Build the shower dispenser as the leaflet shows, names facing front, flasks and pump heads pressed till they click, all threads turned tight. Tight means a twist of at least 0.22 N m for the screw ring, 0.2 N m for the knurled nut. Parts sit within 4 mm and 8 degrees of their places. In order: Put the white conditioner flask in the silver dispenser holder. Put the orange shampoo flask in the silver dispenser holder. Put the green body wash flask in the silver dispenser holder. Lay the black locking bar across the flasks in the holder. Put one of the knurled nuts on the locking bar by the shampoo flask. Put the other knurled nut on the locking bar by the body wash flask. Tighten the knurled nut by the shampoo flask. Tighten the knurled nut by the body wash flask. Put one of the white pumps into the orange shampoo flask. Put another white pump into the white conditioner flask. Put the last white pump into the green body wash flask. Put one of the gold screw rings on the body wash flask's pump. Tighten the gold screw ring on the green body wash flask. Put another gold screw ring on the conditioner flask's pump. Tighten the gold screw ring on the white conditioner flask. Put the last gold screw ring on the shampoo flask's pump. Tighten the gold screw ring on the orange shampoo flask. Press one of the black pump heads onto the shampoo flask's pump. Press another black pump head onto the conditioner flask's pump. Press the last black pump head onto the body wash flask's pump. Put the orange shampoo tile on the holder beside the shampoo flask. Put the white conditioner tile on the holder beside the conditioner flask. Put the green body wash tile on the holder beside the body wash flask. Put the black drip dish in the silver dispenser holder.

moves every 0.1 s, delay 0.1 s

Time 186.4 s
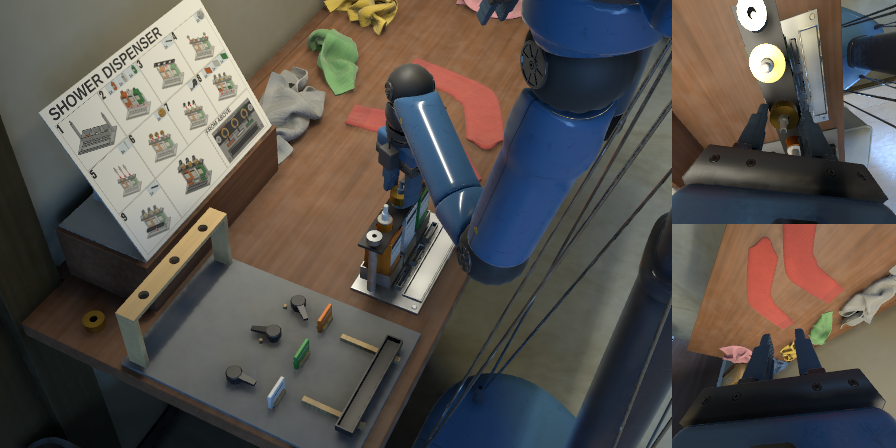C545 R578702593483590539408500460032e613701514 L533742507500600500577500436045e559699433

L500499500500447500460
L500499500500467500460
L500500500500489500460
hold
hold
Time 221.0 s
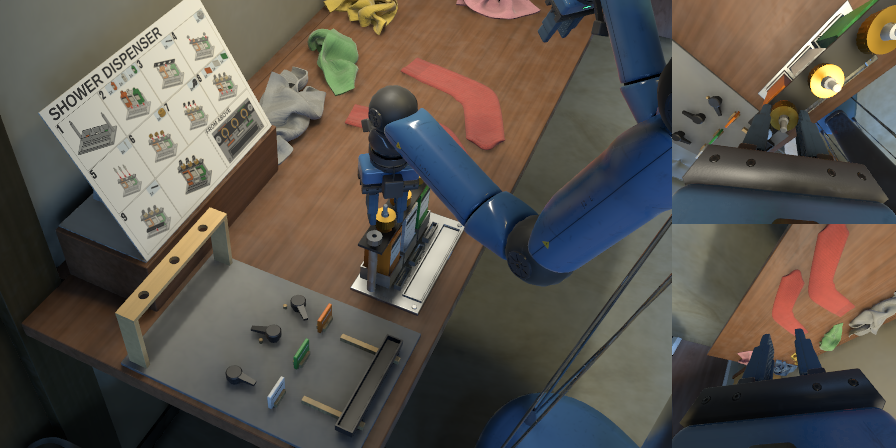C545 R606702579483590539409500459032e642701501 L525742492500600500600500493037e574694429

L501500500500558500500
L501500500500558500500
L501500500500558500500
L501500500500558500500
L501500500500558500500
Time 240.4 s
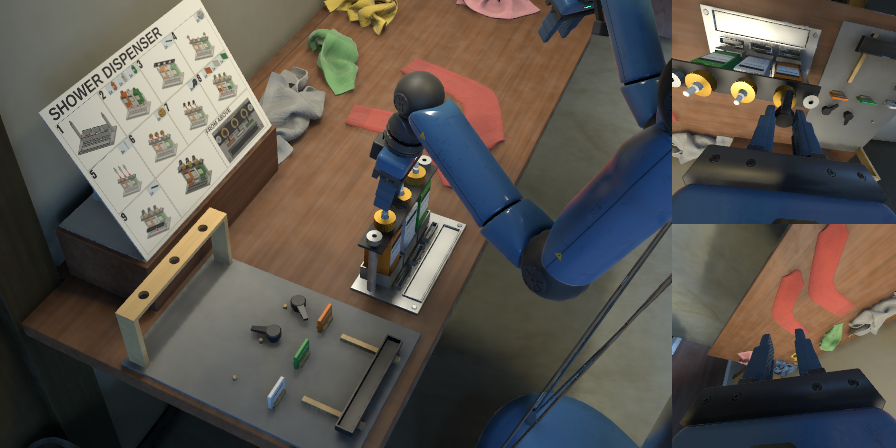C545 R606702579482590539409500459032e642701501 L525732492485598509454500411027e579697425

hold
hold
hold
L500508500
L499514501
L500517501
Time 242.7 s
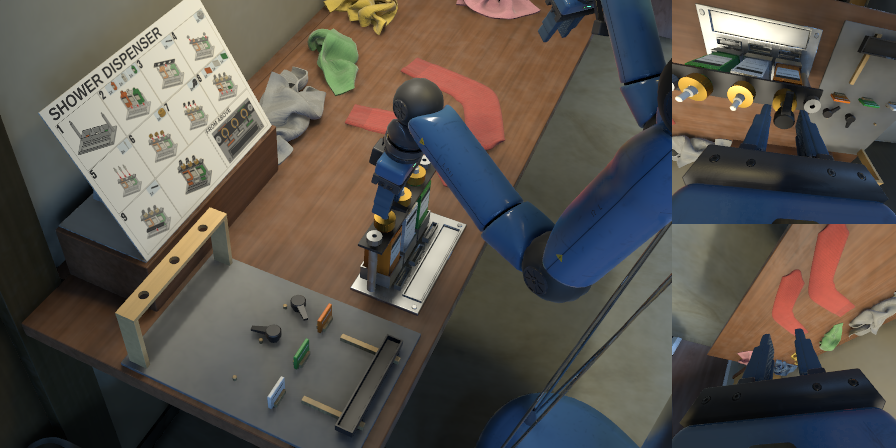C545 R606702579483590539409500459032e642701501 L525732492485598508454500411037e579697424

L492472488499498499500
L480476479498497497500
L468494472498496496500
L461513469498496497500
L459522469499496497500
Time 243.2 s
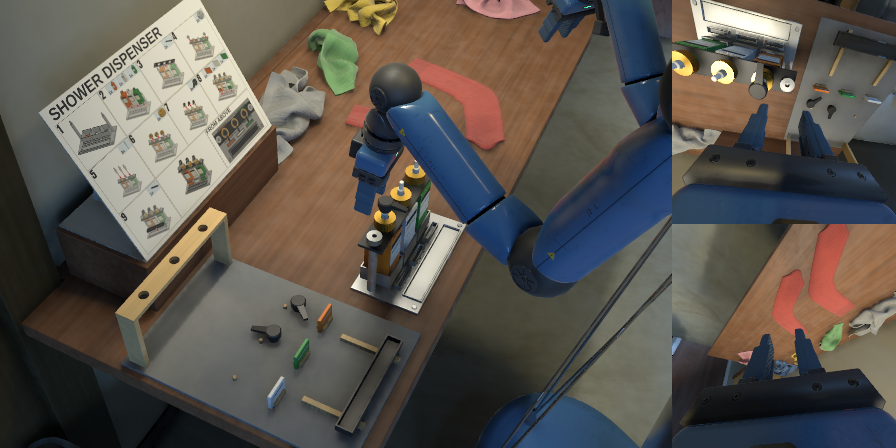C545 R606702579482590539409500459032e642701501 L513726480489599505459500409045e573696424

L460524469499496497500
L461524469498496497500
L460524469498496497500
L461526470499496497500
L463529472499496498500
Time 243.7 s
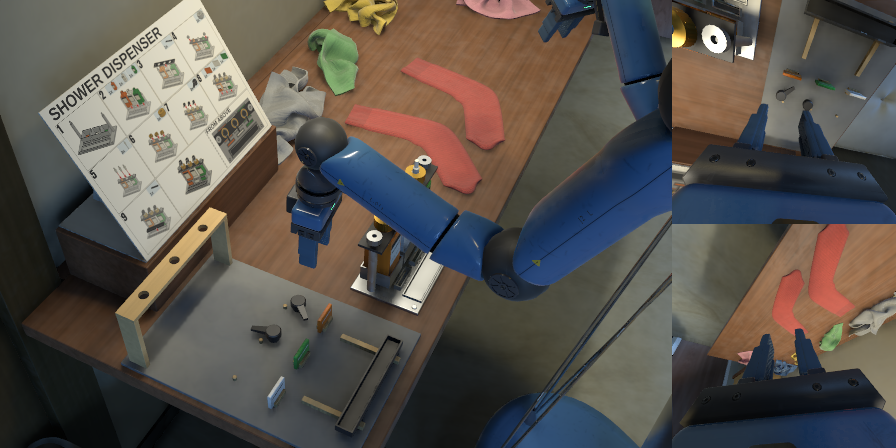C545 R606702579482590539409500459032e642701501 L491740462496600502466501406045e562693421

L468535475498496498500
L474538479499497498500
L482537486499498499500
L489533493
L495526497500499500500
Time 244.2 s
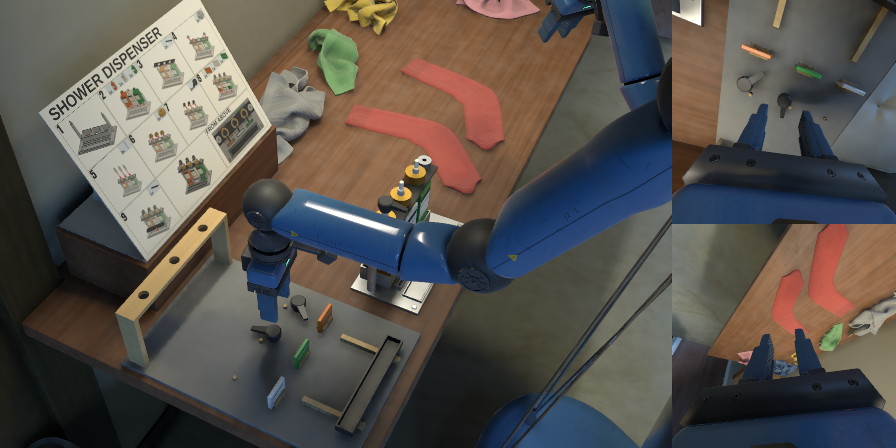C545 R606702579483590539409500459032e642701501 L478759452500600500471500404045e551687421

L499518499
L500508500
hold
L500500500
hold
hold
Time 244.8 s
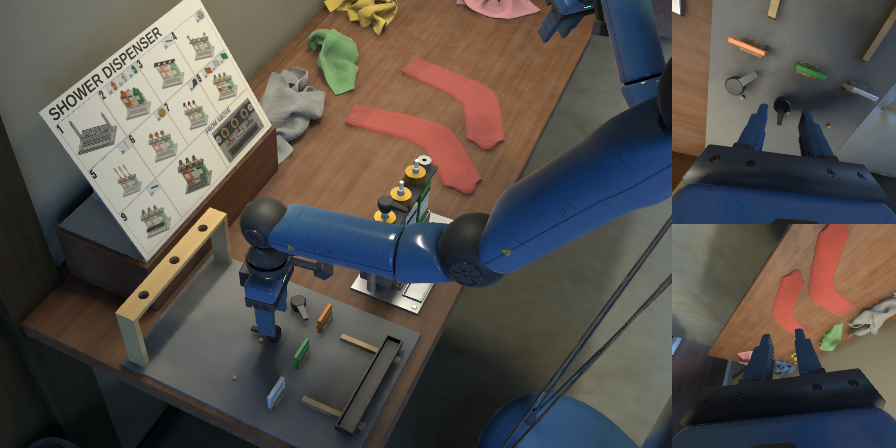C545 R606702579483590539409500459032e642701501 L478764452500600501472500404045e549687421

L500509501500498500500
L500517502499496500500
L500520502
L500518502500499500500
L501515500
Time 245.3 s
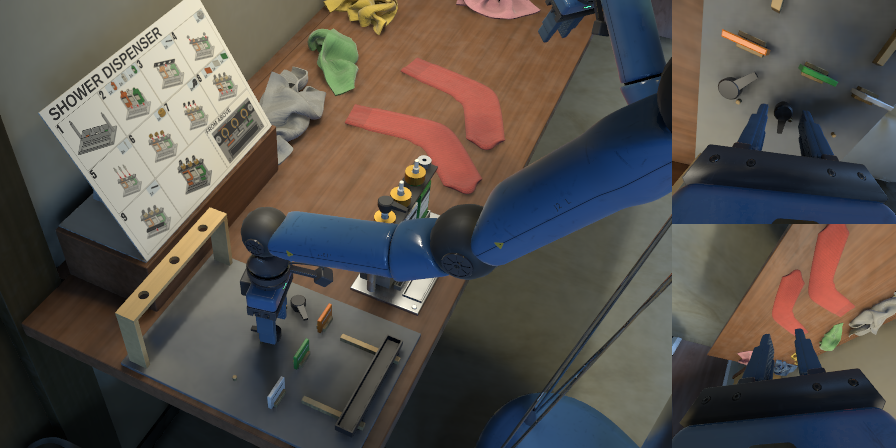C545 R606702579483590539409500459032e642701501 L478773453500600500475500403045e546684423

L500510500
L501506500
L500501500
hold
L500499500500499500460
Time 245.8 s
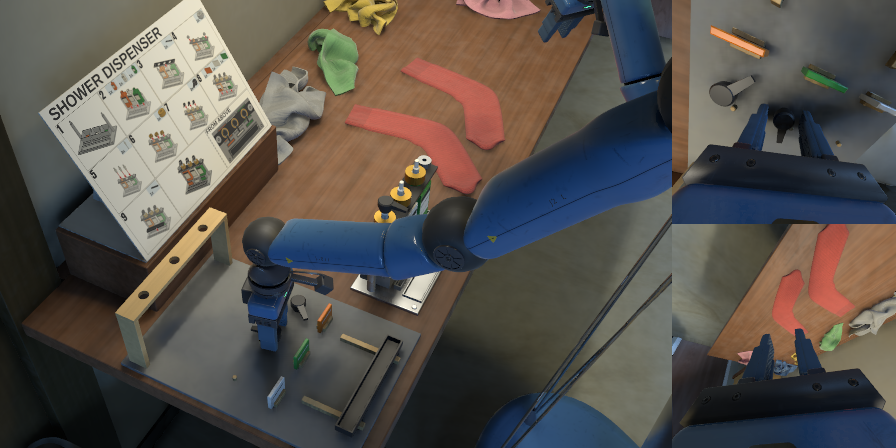C545 R606702579483590539409500459032e642701501 L478775453500600500475500403045e544682424

L500500500500499500460
L500500500500500500460
hold
hold
L500500500500500500468
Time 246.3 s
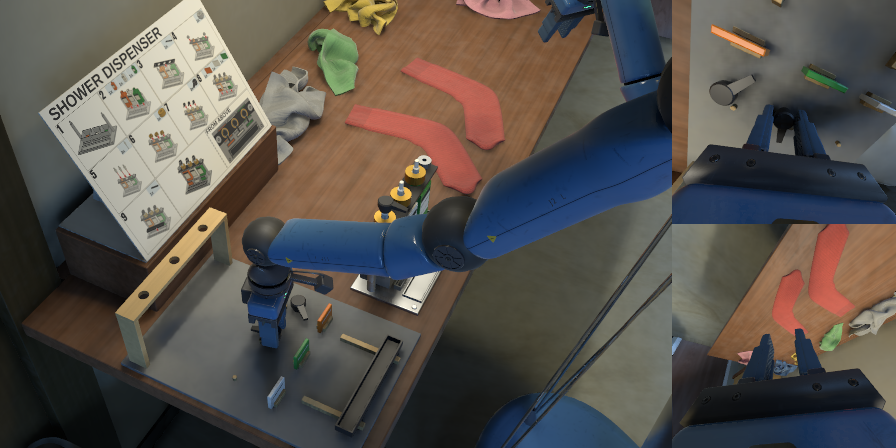C545 R606702579483590539409500459032e642701501 L478776453500600500476500403027e544682424

hold
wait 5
L501488500500502500500
L503477500500505500500
L514471502500513500500
L526468504500521499500
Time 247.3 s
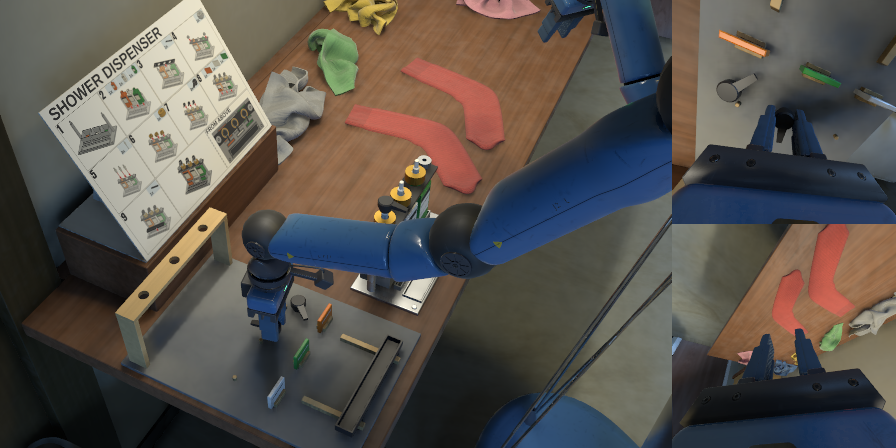C545 R606702579483590539409500459032e642701501 L479769453500600500470500405027e551687422

L536467505500527499500
L543466506500532500500
L546467506500534500500
L546467506500534499500
L544468508500534499500
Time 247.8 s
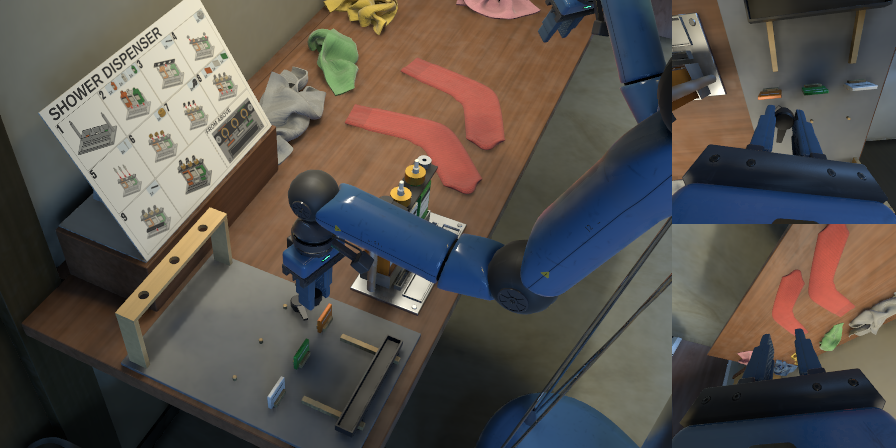C545 R606702579483590539409500459032e642701501 L500750456499600500424499435027e572697416

L542470509499535499500
L538472511500535499500
L535474513501535500500
L531476515502535503500
L527478518503535505500
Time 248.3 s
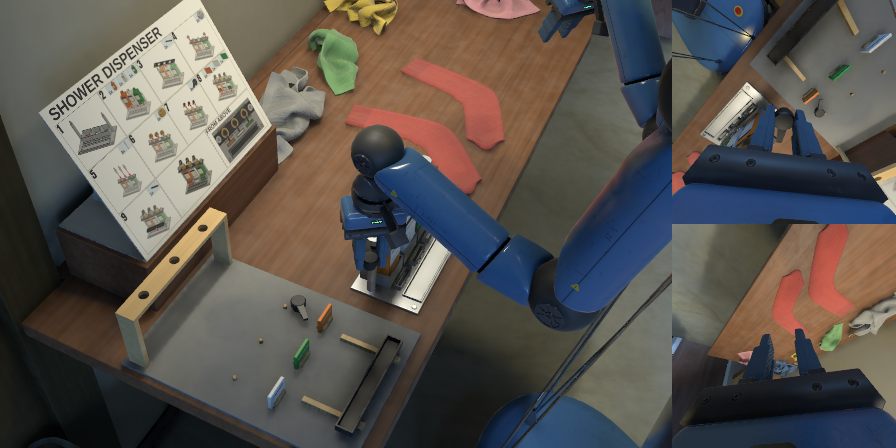C545 R606702579483590539409500459032e642701501 L521734463498600501400498496027e582700413

L524480519504534506500
L521482521504534506500
L517485522502534505500
L513487524501534505500
L510489526501533505500
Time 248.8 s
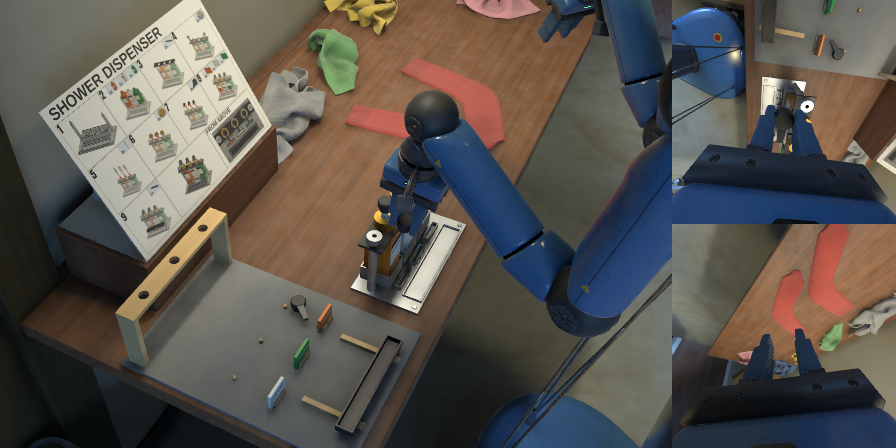C545 R606702579483590539409500459032e642701501 L533724474491599510420487558027e585700414

L508491527500533504500
L505493528498534504500
L502495529497534504500
L499498530496534503500
L496499531496534502500
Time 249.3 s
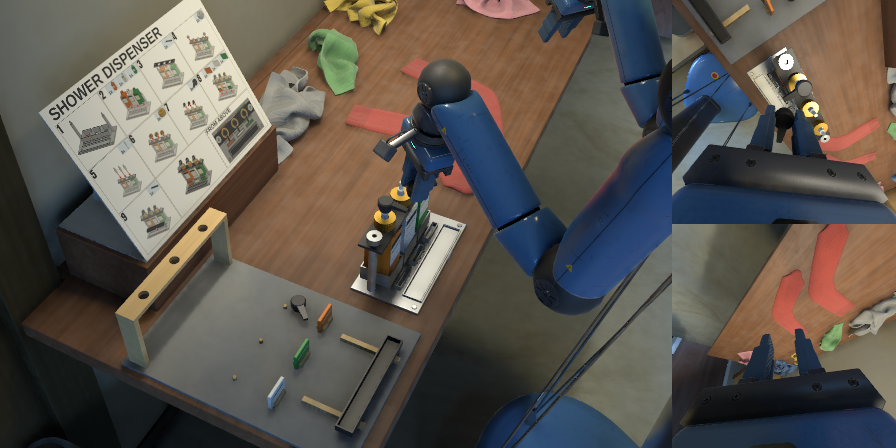C545 R606702579483590539409500459032e642701501 L536720490491599513473485595027e580697424

L495500531495533501500
L495502530494532500500
L497507525492529498500
L499513517491524496500
L499515509494517497500
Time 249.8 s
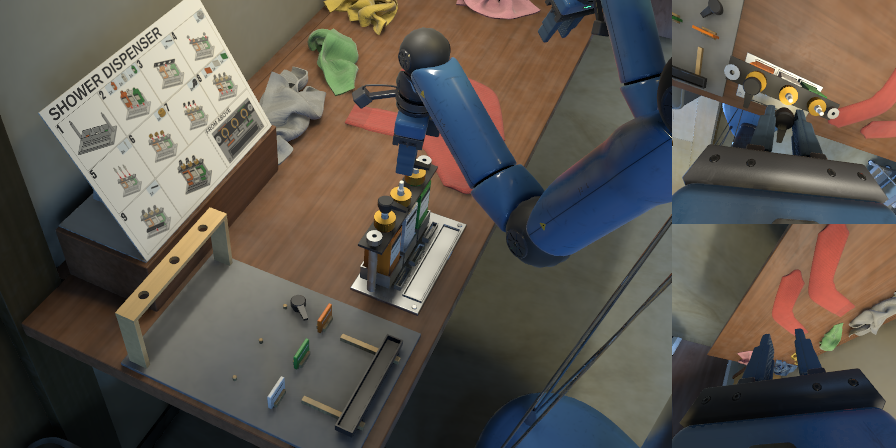C545 R606702579483590539409500459032e642701501 L533723505498600503532498595027e573690440

L499513504498510499500
L500509501500504500500
hold
hold
hold
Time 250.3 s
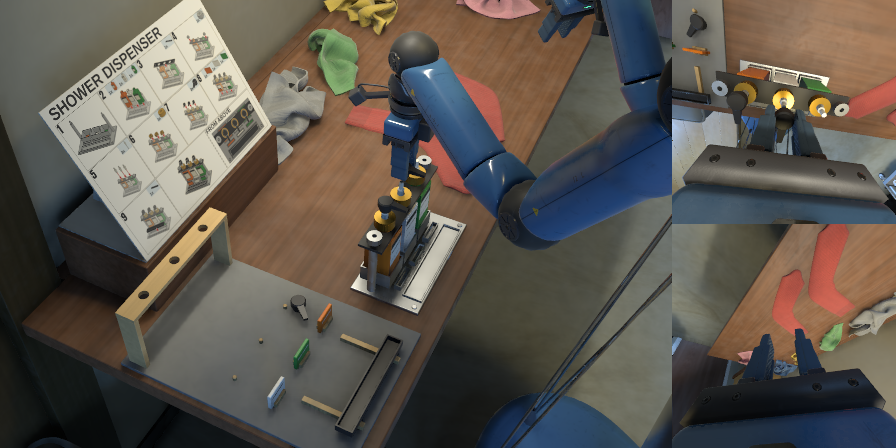C545 R606702579483590539409500459032e642701501 L533728507500600500544500590027e572689441

hold
L500505500500501500500
L499510499501501500500
L499511498
L500509499
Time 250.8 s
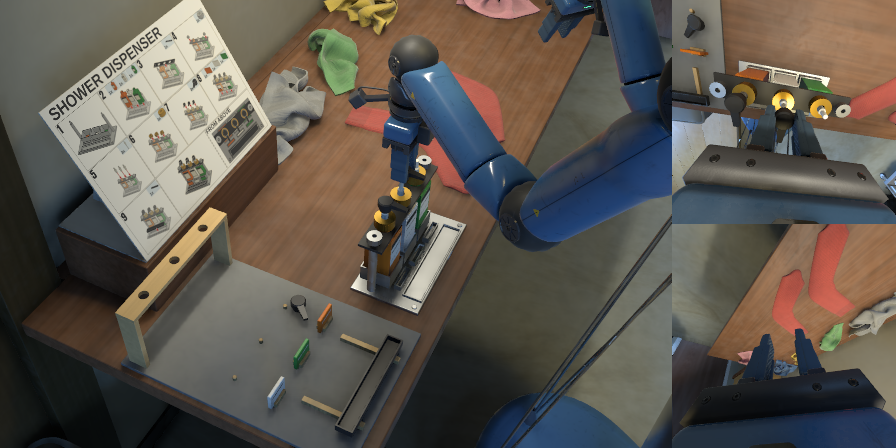C545 R606702579483590539409500459032e642701501 L533731507500600500545500589027e573690440

L500505500
hold
hold
L500508500
L500514500
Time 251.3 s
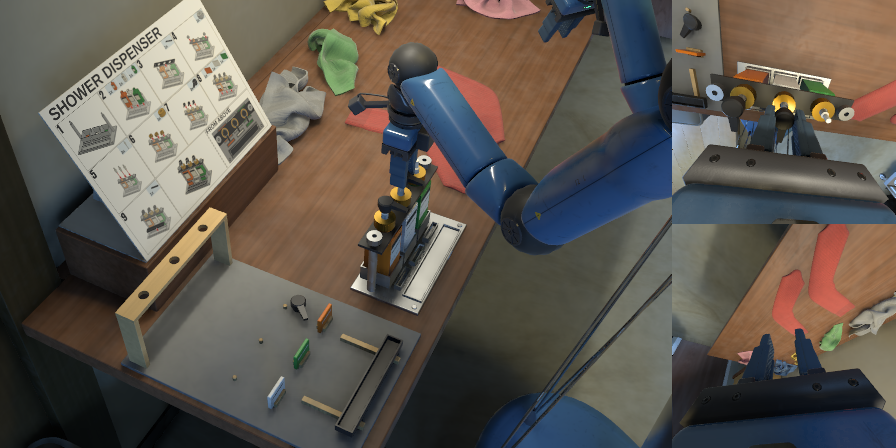C545 R606702579482590539409500459032e642701501 L533733507500600501545500589027e573690439

L501518499
L501521499
L501521499
hold
hold
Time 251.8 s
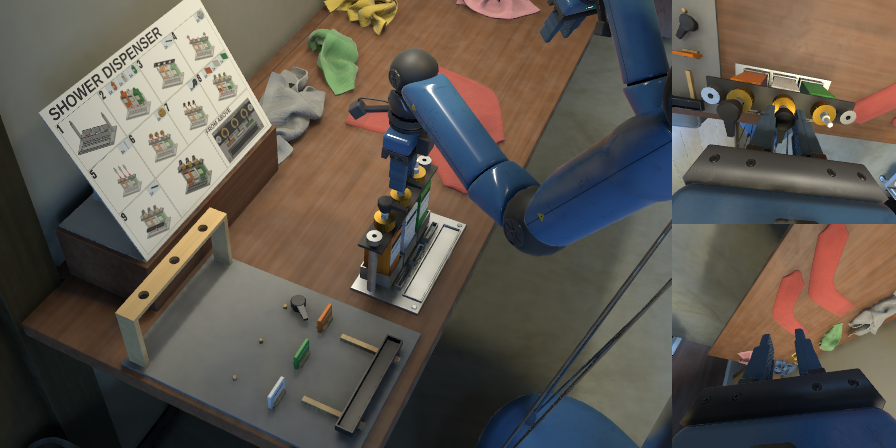C545 R607702578482590539409500459032e642701500 L533735507499600502545499589027e573690439

L501513498
L501509498
L501505499
L501501499499500499510
hold
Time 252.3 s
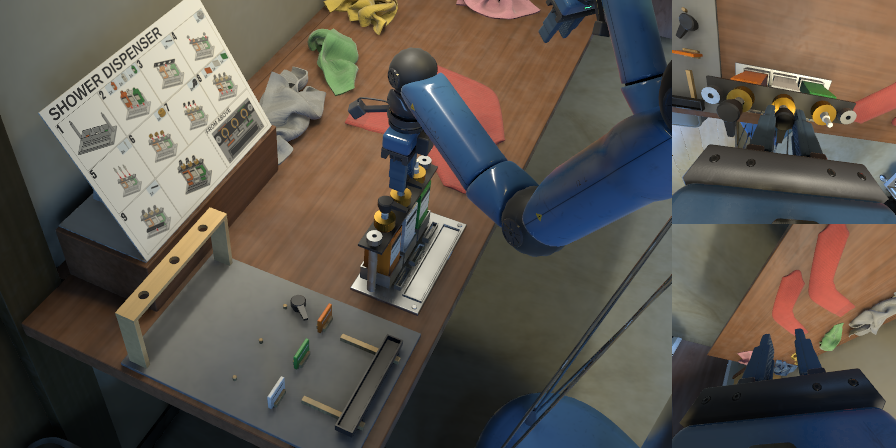C545 R606702579483590539409500459032e642701501 L533735507500600501545499589027e573690439

hold
hold
hold
L500499500
hold
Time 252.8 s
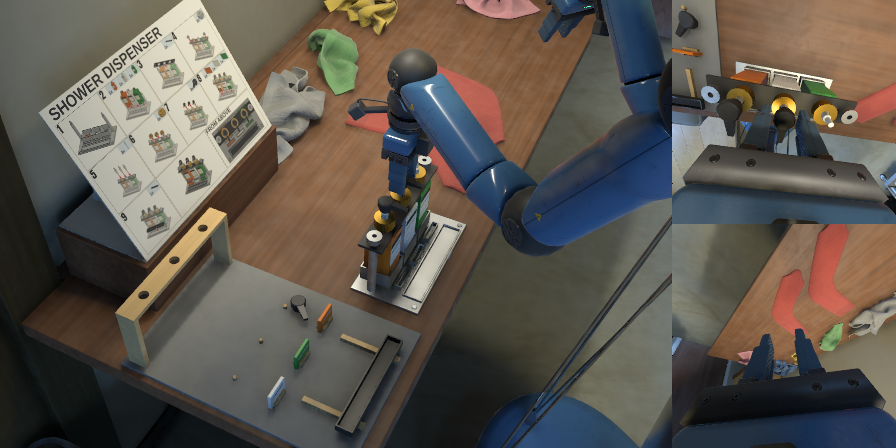C545 R606702579482590539409500459032e642701501 L533735507500600500545500589037e573690439

hold
L500486500500499500500
L499470499501496500500
L494457498507485503500
L487454494512472505508
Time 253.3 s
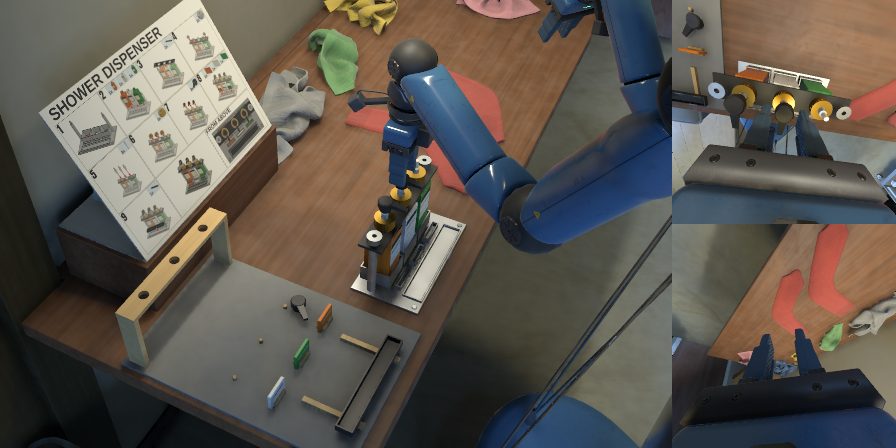C545 R606702579483590539409500459032e642701501 L532726507499600503539498592037e573690439

L479471485509463503500
L473494477504457498500
L468513472498454494500
L467525471494454492500
L467529471494455492500
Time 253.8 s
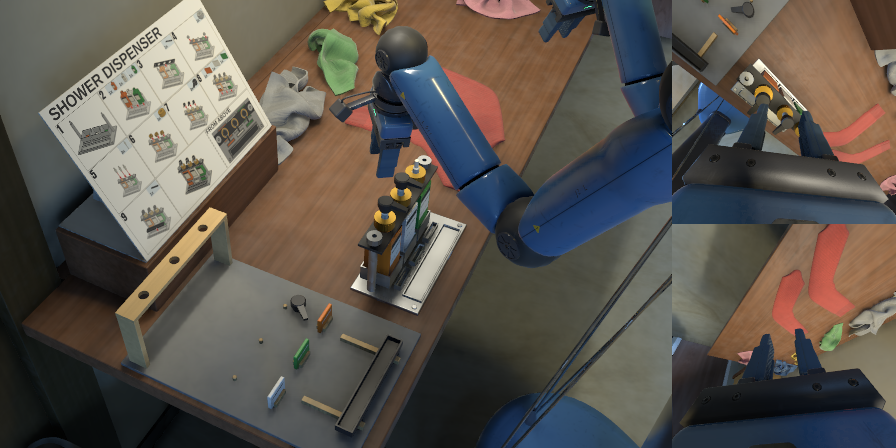C545 R606702579482590539409500459032e642701501 L519720496495600507464492593045e568691434

L467529471496454494500
L467529471498454497500
L467529471499455500500
L467530472499455501500
L468533474499455500500
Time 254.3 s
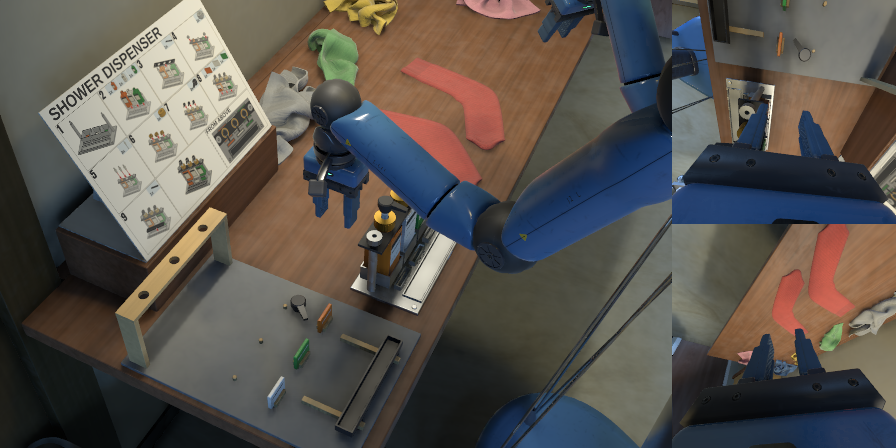C545 R606702579482590539409500459032e642701501 L500737479501600500405501532045e561690429

L473537478500460500500
L479540483500467501500
L486539489500475501500
L493534494500482501500
L497526497500488501500
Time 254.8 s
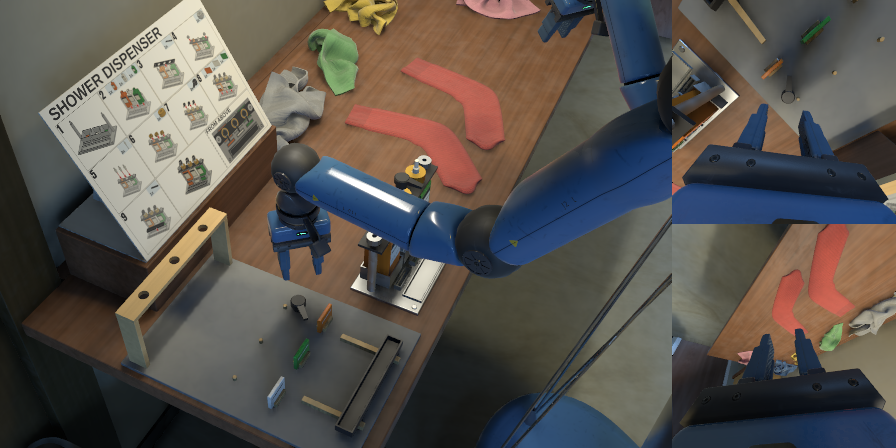C545 R606702579483590539409500459032e642701501 L488758470501600500405501468045e555688427

L499519499500493501500
L500509500
L500502500500500500500
hold
hold
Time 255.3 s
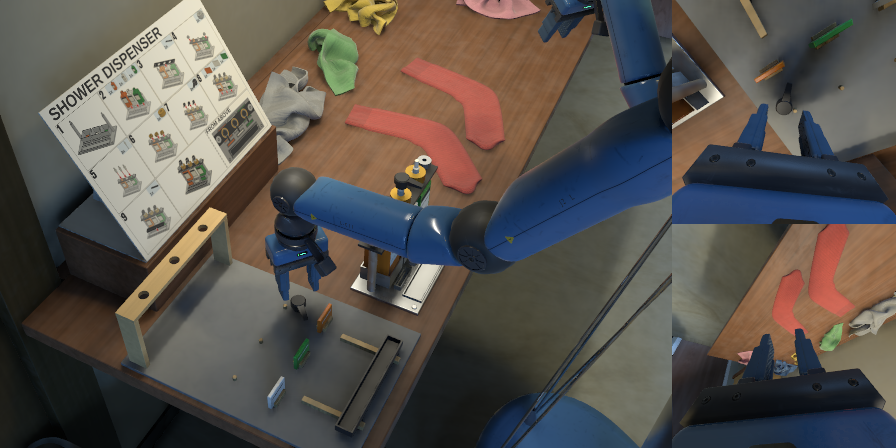C545 R606702579483590539409500459032e642701501 L488765469500600500408500460045e554687428

hold
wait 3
L500508501500502500500
L500517502500503500500
L500520501500503500500
L500518500
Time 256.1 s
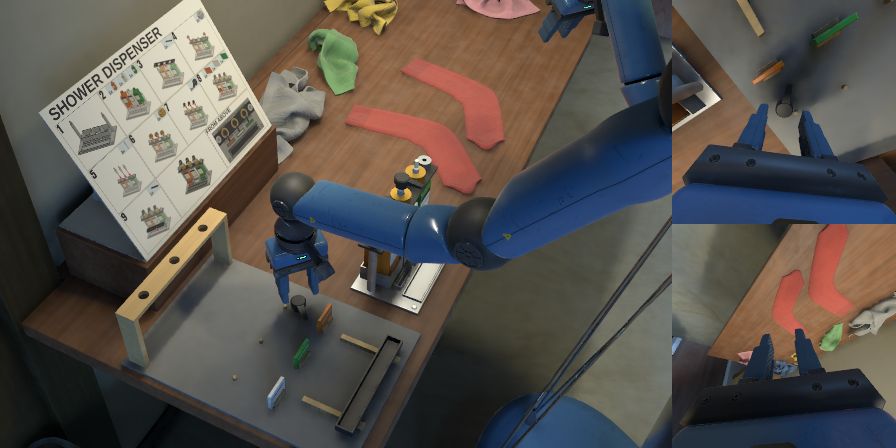C545 R606702579482590539409500459032e642701501 L488769469501600500407500463045e552685429

L500514500
L500510500
L500505500
hold
hold
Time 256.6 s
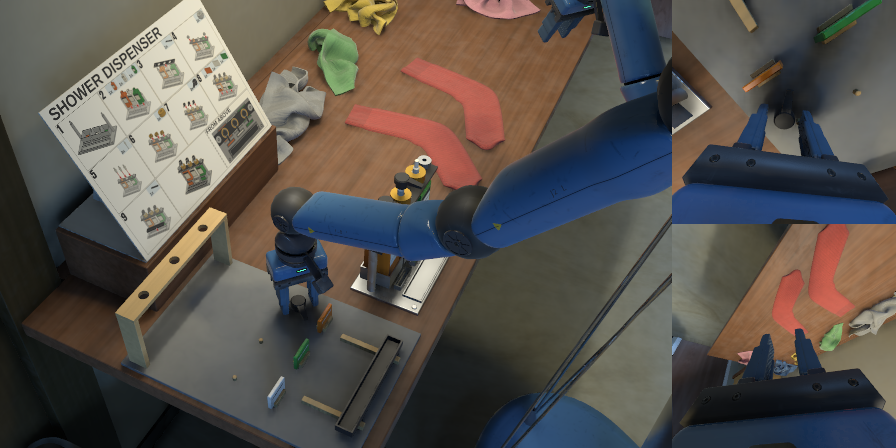C545 R606702579483590539409500459032e642701501 L488775469500600500407500464045e549683431

L500500500500500500460
L500500500500500500460
L500500500500500500460
hold
L500499500500500500463
hold
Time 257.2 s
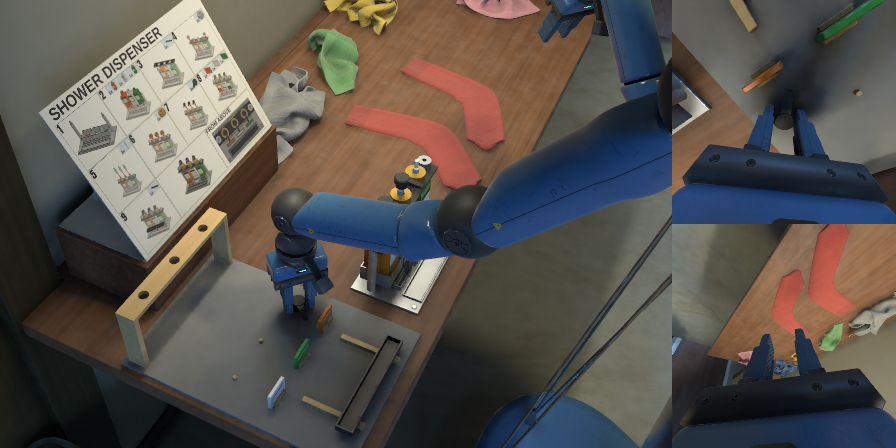C545 R606702579483590539409500459032e642701501 L488775470500600500407500464027e549683431

hold
hold
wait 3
L500489500
L500476500500499500500
L502461502500497500500
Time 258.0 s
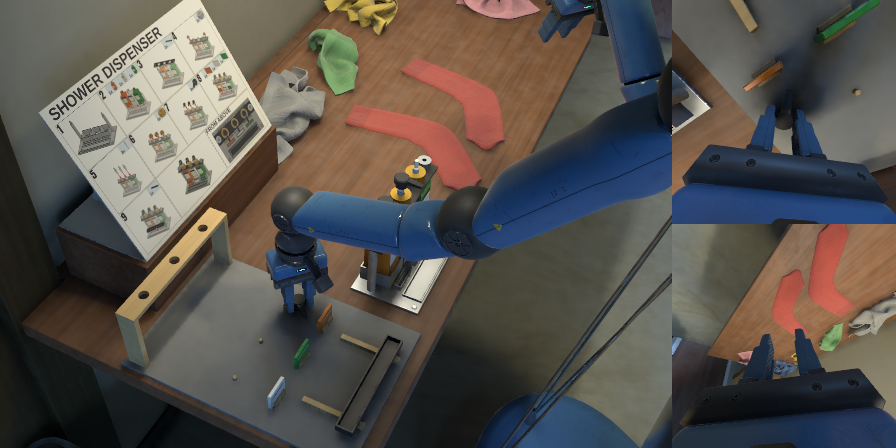C545 R606702579483590539409500459032e642701501 L488772470500600500407500463027e552685429

L505450504500496500500
L510447509500495500500
L515449514500493500500
L520452520500491499500
L524456524499489499500
